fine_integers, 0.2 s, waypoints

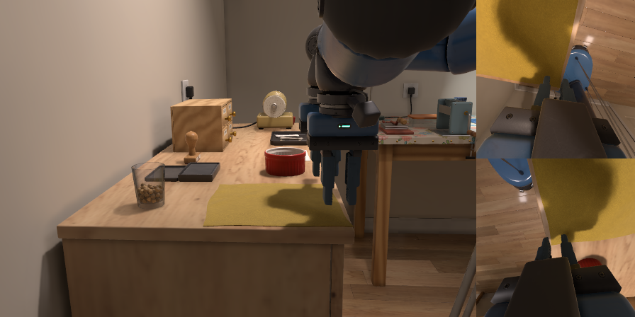R 467 -178 39, 0 0 -100, 68 74 0, 23. L 346 -66 40, 0 0 -100, -68 -73 0, 23. Camera -34 423 236, 77 -60 -22, -62 -78 -3
46686,-17757,3870,-11390,-29264,64,2298,34590,-6599,3990,-29180,11527,-27,2322

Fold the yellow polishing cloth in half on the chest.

46732,-17753,2542,-11390,-29269,62,2298,34612,-6568,2663,-29184,11527,-29,2322
